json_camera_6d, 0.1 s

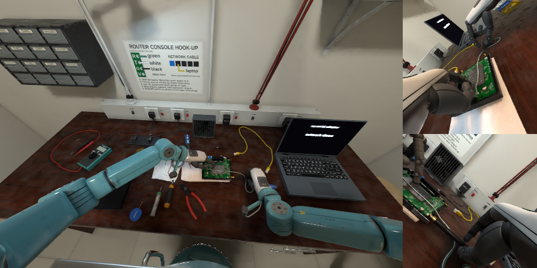R 217 196 601, 3 30 95, 4 -95 30, 4, tips 16 33 124, 16 60 125, 6 43 68. L -3 159 645, 14 65 75, -94 32 -10, 0, tips 33 -78 95, 29 -110 122, 5 -40 64. Base. Head 3 47. Camera 1343, 0 -69 -73
{"right": {"position": [0.217, 0.196, 0.601], "rotation": [-0.999, -0.035, 0.039, 0.045, -0.952, 0.302], "gripper": 0.004, "thumb": [0.016, 0.033, 0.124], "index": [0.016, 0.060, 0.125], "middle": [0.006, 0.043, 0.068]}, "left": {"position": [-0.003, 0.159, 0.645], "rotation": [0.306, 0.691, -0.655, -0.941, 0.322, -0.100], "gripper": 0.000, "thumb": [0.033, -0.078, 0.095], "index": [0.029, -0.110, 0.122], "middle": [0.005, -0.040, 0.064]}, "base": [0.000, 0.000, 0.000], "head": [0.060, 0.815]}

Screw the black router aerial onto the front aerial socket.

{"right": {"position": [0.217, 0.196, 0.602], "rotation": [-0.999, -0.033, 0.036, 0.042, -0.963, 0.265], "gripper": 0.004, "thumb": [0.016, 0.033, 0.124], "index": [0.016, 0.060, 0.125], "middle": [0.006, 0.044, 0.072]}, "left": {"position": [-0.004, 0.161, 0.647], "rotation": [0.306, 0.691, -0.655, -0.943, 0.315, -0.108], "gripper": 0.000, "thumb": [0.033, -0.078, 0.094], "index": [0.029, -0.108, 0.122], "middle": [0.005, -0.040, 0.064]}, "base": [0.000, 0.000, 0.000], "head": [0.058, 0.815]}
